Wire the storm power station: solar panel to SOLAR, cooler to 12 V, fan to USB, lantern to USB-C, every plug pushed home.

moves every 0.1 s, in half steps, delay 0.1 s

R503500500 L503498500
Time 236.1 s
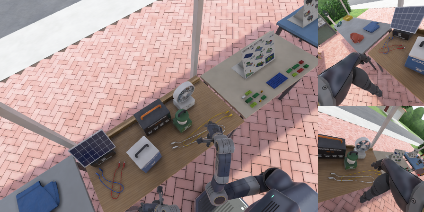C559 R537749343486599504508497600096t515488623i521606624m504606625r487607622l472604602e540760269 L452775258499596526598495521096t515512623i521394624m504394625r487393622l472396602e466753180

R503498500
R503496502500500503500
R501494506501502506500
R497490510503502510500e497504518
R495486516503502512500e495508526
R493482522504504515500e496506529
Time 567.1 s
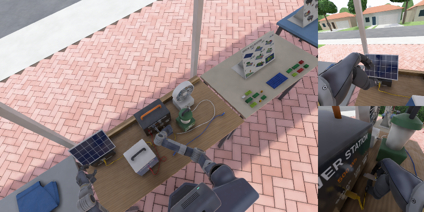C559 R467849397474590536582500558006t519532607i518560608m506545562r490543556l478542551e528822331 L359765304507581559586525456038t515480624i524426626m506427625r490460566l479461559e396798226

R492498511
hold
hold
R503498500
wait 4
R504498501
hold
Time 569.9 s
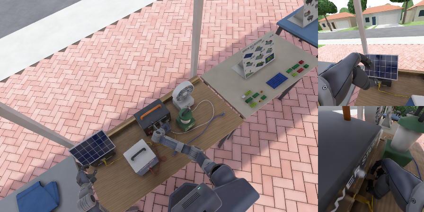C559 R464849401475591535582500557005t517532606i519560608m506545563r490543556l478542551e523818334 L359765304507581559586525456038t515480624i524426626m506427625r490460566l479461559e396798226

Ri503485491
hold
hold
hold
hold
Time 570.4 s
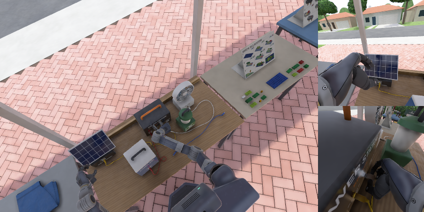C559 R464849401476591535582500557005t518532606i520560608m506545563r490543556l478542551e523818334 L359765304507580559586525456038t515480624i524426626m506427625r490460566l479461559e396798226

R496498502
hold
R495496504
R494498505
R494500505
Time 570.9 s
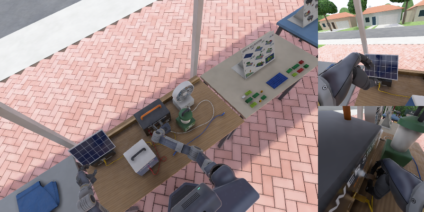C559 R464849401476591535582500557005t518532606i520560608m506545563r490543556l478542551e522818334 L359765304507580559586525456038t515480624i524426626m506427625r490460566l479461559e396798226

Rt505513494i501484490
R495496504
R495498504
hold
hold
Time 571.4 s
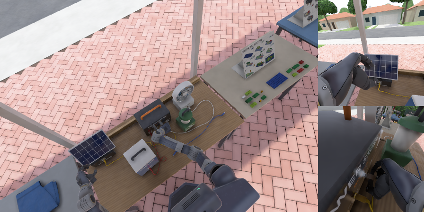C559 R464849401476591535582500557005t517533606i520560608m506545563r490543556l478542551e522818334 L359765304507580559586525456038t515480624i524426626m506427625r490460566l479461559e396798226

hold
hold
R492496504t506520490i503479485
R488496503t507522488i504477483
R488494503
R489492505i505477484
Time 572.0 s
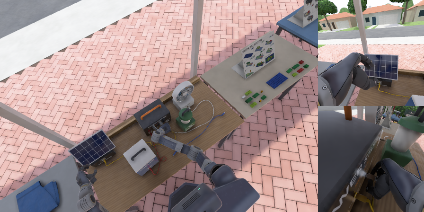C559 R463849401476591535582500557005t517533606i518560608m506545563r490543556l478542551e522817334 L359765304507580559586525456038t515480624i524426626m506427625r490460566l479461559e396798226

hold
R489492505
hold
R490494507
R488496506
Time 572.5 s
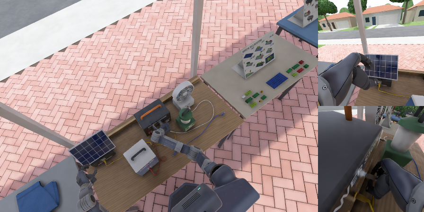C559 R463849401476591534582500557005t517533606i518560608m506545563r490543556l478542551e522817334 L359765304507580559586525456038t515480624i524426626m506427625r490460566l479461559e396798226

R488498506t503523486i505477485
hold
R489500509
hold
R489496505
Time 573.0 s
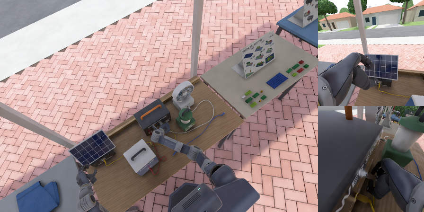C559 R463850402476591535582500557005t515533606i518561608m506545563r490543556l478542551e521817334 L359765304507580559586525456038t515480624i524426626m506427625r490460566l479461559e396798226

hold
R492492504
hold
hold
hold
R489488502
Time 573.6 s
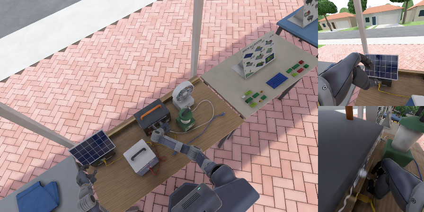C559 R463850402476591534582500557004t515534605i518560608m506545563r490543556l478542551e521817334 L359765304507580559586525456038t515480624i524426626m506427625r490460566l479461559e396798226

R487484501
R486484502
R486484502
R485482504
hold
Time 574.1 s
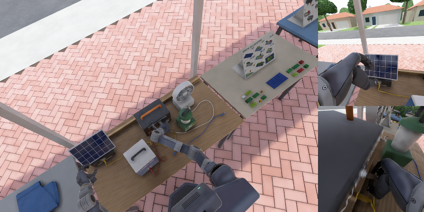C559 R462849402477591534583500556004t515534606i518561609m506545563r490543556l478542551e521816334 L359765304507581559586525456038t515480624i524426626m506427625r490460566l479461559e396798226

hold
R486486505
R485488504
R485490504
hold
R486492505
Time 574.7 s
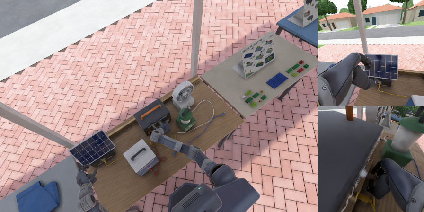C559 R462849402477591534583500556004t515535606i518561609m506545563r490543556l478542551e520816334 L359765304507580559586525456038t515480624i524426626m506427625r490460566l479461559e396798226

R486494505
R485494504
R485496504
hold
hold
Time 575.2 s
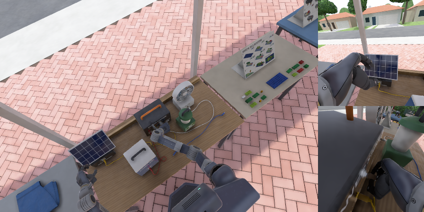C559 R462849402476591534583500556004t515535605i518561609m506545563r490543556l478542551e520816334 L359765304507580559586525456038t515480624i524426626m506427625r490460566l479461559e396798226

R486492502
R488490503
hold
R486490502
hold
hold
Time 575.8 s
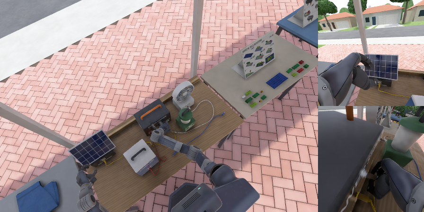C559 R462849402476591534583500556004t515535605i518561609m506545563r490543556l478542551e520816334 L359765304507581559586525456038t515480624i524426626m506427625r490460566l479461559e396798226

R483486503
R480484500
R480482500
R480482500
R479480502
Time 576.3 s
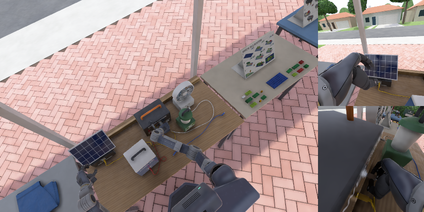C559 R462849402477591534583500556003t515535606i518561609m506545563r490543556l478542551e520816334 L360765304507581559586525456038t515480624i524426626m506427625r490460566l479461559e396798226

R480480503
R480482503
R482484504
R482486504
R484488505
hold
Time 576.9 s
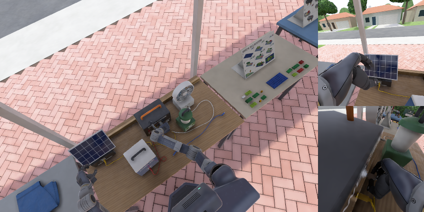C559 R462849402477591534583500556003t515535606i518562609m506545563r490543556l478542551e520816334 L360765304507581559586525456038t515480624i524426626m506427625r490460566l479461559e396798226

R484490505
R484492505
hold
R484494505
hold
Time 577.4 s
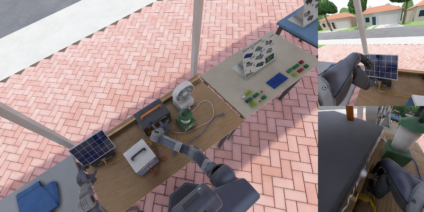C559 R462849402477591534583500556003t515535606i518562609m506545563r490543556l478542551e520816334 L359765304507580559586525456038t515480624i524426626m506427625r490460566l479461559e396798226

R482492504
R482490504
R482488504
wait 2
R483488503
hold
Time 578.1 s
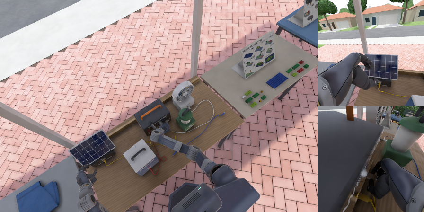C559 R462849402477591534583500556003t515535606i518562609m506545563r490543556l478542551e520816334 L359765304507581559586525456038t515480624i524426626m506427625r490460566l479461559e396798226

R483486503
hold
R485490504
hold
R485492504e494488508
R482492504
hold
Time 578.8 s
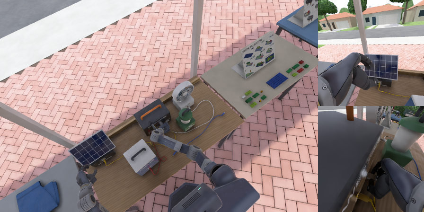C559 R462849402477591534583500556003t515535606i518562609m506545563r490543556l478542551e520816335 L359765304507580559586525456038t515480624i524426626m506427625r490460566l479461559e396798226

R483490503
hold
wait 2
R486492505
R490494507
R493496510
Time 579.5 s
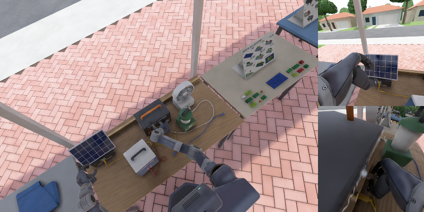C559 R462849402477591534583500556003t515535606i518562609m506545563r490543556l478542551e520816335 L359765304507581559586525456038t515480624i524426626m506427625r490460566l479461559e396798226

R495496511
R495498511
hold
R497496508
R498494506
